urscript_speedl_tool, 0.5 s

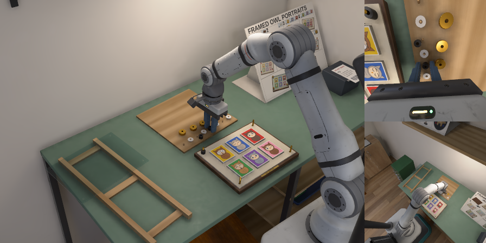R 106 1011 1227, 0 100 0, -66 0 75, 22. Base. Camera 1032, 0 63 78, 100 0 0

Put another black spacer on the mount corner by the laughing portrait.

speedl(in_tool([0.000, 0.000, -0.001, 0.00, 0.00, 0.00]), a=5)
rq_move(240)
set_base([0.000, 0.000, 0.000])
